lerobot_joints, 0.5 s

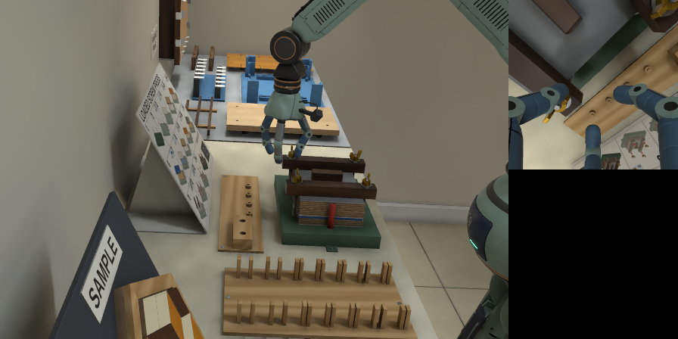R joints 15 40 92 1 44 -38, 527 -141 126, -1 -1 -100, 92 39 -1, 53, tips 0 -37 147, 28 16 147, -29 16 147. Torso joints 321. Base. Camera 471 1237 671, 8 -92 -40, -99 -11 7
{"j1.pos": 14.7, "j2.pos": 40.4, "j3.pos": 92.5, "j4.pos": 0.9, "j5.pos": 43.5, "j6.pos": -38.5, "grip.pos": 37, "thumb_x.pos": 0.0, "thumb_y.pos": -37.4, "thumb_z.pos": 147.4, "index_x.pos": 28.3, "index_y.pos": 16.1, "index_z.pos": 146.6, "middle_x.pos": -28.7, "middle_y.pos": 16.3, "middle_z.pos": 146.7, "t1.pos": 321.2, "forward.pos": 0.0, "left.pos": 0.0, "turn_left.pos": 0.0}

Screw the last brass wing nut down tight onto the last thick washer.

{"j1.pos": 19.0, "j2.pos": 43.7, "j3.pos": 86.1, "j4.pos": 1.9, "j5.pos": 46.1, "j6.pos": 22.9, "grip.pos": 26, "thumb_x.pos": 0.0, "thumb_y.pos": -25.4, "thumb_z.pos": 144.4, "index_x.pos": 28.1, "index_y.pos": 15.5, "index_z.pos": 146.6, "middle_x.pos": -28.9, "middle_y.pos": 16.5, "middle_z.pos": 146.8, "t1.pos": 321.3, "forward.pos": 0.0, "left.pos": 0.1, "turn_left.pos": 0.0}
